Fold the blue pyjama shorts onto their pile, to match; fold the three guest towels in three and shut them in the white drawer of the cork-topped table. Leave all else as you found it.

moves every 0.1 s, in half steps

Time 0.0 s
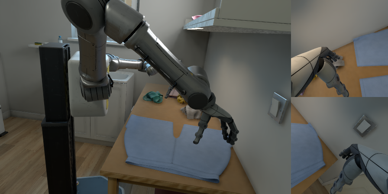C519 R566590398500600500598500521104t509490633i525612635m507613635r489613631e470495373 L558604542500600500402500479104t509510633i525388635m506387635r489387631e506571620

R497498502 L498498501
B498502495
B494506482
R496496500 B488511464
B482517448
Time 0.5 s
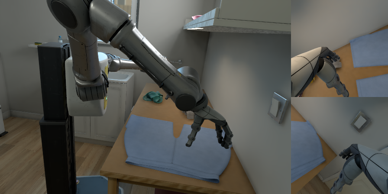C519 R556590391499600500599501514104t509490633i525612635m507613635r489613631e461495373 L558604535500600500401500486104t509510633i525388635m506387635r489387631e510571618

B478521437
B476523431
B477523431
B478522436
B482518447
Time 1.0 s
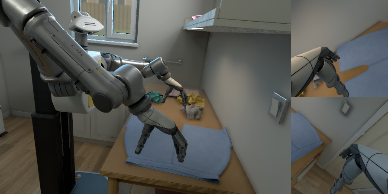C519 R516590374500600500600500491104t509490633i525612635m507613635r489613631e420495377 L551603513500600500400500509104t509510633i525388635m506387635r489387631e523571605

L499500503 B487512461
B494506480
hold
hold
hold
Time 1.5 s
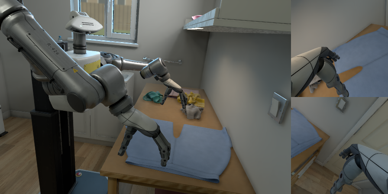C519 R507591371500600500599500486104t509490633i525612635m507613635r489613631e408495381 L549604508500600500401500514104t509510633i525388635m506387635r489387631e527571600

hold
hold
R497498502
Re508498495 L501502502e500500500
Re512492493 L501502502e498498501
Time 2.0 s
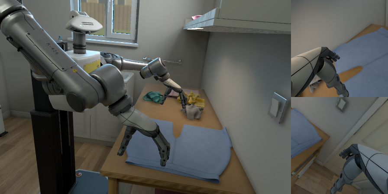C519 R507590371500600500599500486104t509490633i525612635m507613635r489613631e408495380 L549604509500600500401500514104t509510633i525388635m506387635r489387631e527571600

Re514486492 Le498496501
Re514484489 Le497494502
Re518484487 L497500502e497492502
Re519480486 Le496490500
R497500502e523478483 Le494488501
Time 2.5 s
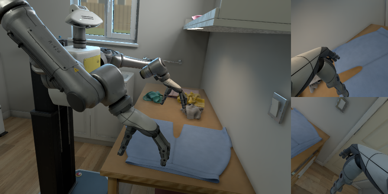C519 R507590371500600500599500486104t509490633i525612635m507613635r489613631e411490378 L549604508500600500401500514104t509510633i525388635m506387635r489387631e526569600

Re524476482 Le494486501
Re526476481 Le492486503
Re526474481 Le492486503
Re526474481 Le492484503
Re526476481 Le492484503
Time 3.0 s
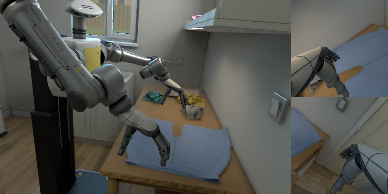C519 R507591371500600500599500486104t509490633i525612635m507613635r489613631e416484374 L549604509500600500401500514104t509510633i525388635m506387635r489387631e524565601

Re527478483 Le491484501
Re527480483 Le491484501
Re524482482 Le491484501
Re521484485 Le491484501
Re520486487 Le494486501
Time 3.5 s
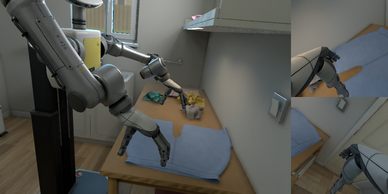C519 R507591371500600500599500486104t509490633i525612635m507613635r489613631e422478370 L549604509500600500401500514104t509510633i525388635m506387635r489387631e522561602

R497496502e517488489 Le496486500
Re514492492 Le496490500
Re512494493 L498496504e496492500
Le497494499
L498496501
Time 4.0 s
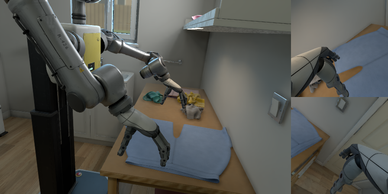C519 R507591371500600500599500486104t509490633i525612635m507613635r489613631e424475368 L549604509500600500401500514104t509510633i525388635m506387635r489387631e521558602

hold
hold
hold
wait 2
Re494508494
R499496503
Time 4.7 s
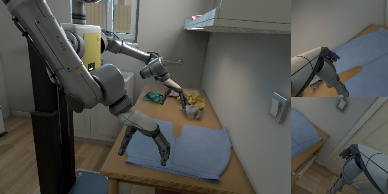C519 R507590371500600500599500486104t509490633i525612635m507613635r489613631e424476367 L549604509500600500401500514104t509510633i525388635m506387635r489387631e521558602

Re489512490
R497496502e486514490
Re484514489
Re486514490
Re486516490
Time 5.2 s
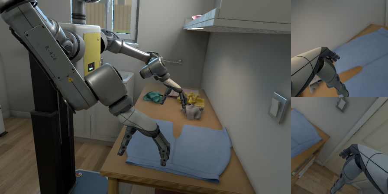C519 R507590371500600501599500486104t509490633i525612635m507613635r489613631e420479365 L549604509500600500401500514104t509510633i525388635m506387635r489387631e521558602

Re485518488
Re483520487
Re483522487
Re483524487
Re480526487
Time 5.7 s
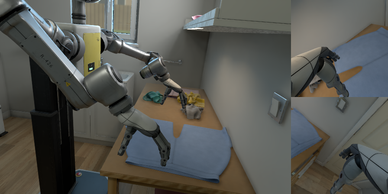C519 R507590371500600501599500486104t509490633i525612635m507613635r489613631e415484362 L549604509500600500401500514104t509510633i525388635m506387635r489387631e521558602

R497496502e479530485
R507496507t501503501i500496501m500496500r500496500e487536482 L508498502
R520498516t501507501i500493501m500493500r500493500 L523498502
R540500527499502498500t502510501i500491500m500490500r500490500 L543500504500502500500
R555500534499504498500t502510500i500491499m500490500r500490500e493666448 L560502505
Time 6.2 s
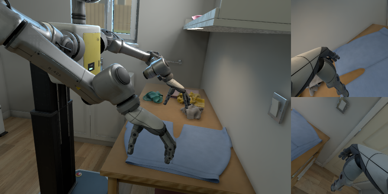C519 R513591374500600500599500485088t510499634i525602636m506604635r489604631e412496357 L555604509500600500401500515104t509510633i525388635m506387635r489387631e521557602

R558504539t501509499i500491499m500490500r500490500e505696452 L568504502
R562506546t501509500i500490500m500490500r500490500 L568504502499502498500
R564508545t501509500i500490500m500489500r500490500 L566506504
R565508544498502501500t502510500i500489500m500489500r500489500 L564510505499502498500
R564510542t502510500i500494500m500490500r500490500 L561512504499502498500
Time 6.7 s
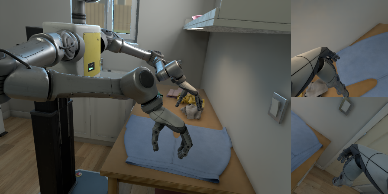C519 R529593384499600500599501483056t513514634i525586635m506586635r489587631e421534350 L573606509499600501401499516104t509510633i525388635m506387635r489387631e523555600

R562512542499502498500t501503500i500495500m500495500r500495500 L559512503499502498500e509492487
R558514537t500503500i500496500m500497500r500497500 L554512504499502498500e509494485
R556516536499502498500t500499500i501500500m500499500 L552514503499502498500
R556518533499504498500t500508499i500496499m500497499 L549516502
R555520534t500501500i500499500m500499500 L549518502499502498500
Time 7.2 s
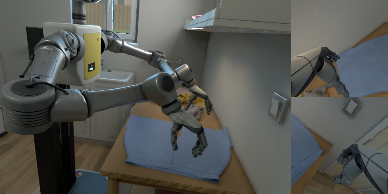C519 R545598393500600500598500481044t514521634i525581635m506581635r489582631e439551355 L587610509500600500402499518104t509510633i525388635m506387635r489387631e525554596

R555522534t500503500i500498500m500499500 L547518504499502498500
R552522534499502498500t500499500i500501500m500501500 L543520504499502498500
R551524532 L540520503499502498500
R550524530499502498500 L535522504499502498500
R550526530500502500500 L534522505499502498500
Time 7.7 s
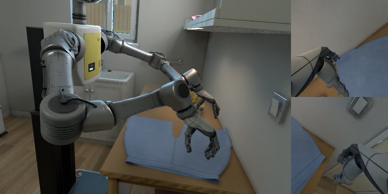C519 R559605401500600500598500480045t514520634i525582635m506581635r489582631e454562362 L598616509500600500402500520104t509510633i525388635m506387635r489387631e526556591

R549526529 L533522503
R549526529501502497500 L531522504500502500500
R548528527 L528524504e504504476
R546530525499502498500 L523524502499502498500e504506476
R543532523 L521526503499502498500
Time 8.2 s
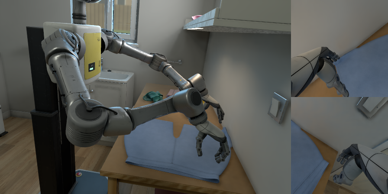C519 R572613407500600500598500478045t514520634i525582635m506582635r489582631e466569371 L606623510500600500402500522104t509510633i525388635m506387635r489387631e527558586

R543536523499502498500 L519530504
R540544522 L517536504
R539550521 L515538502
R538554519e535522542 L514542503
R534550516 L509538504
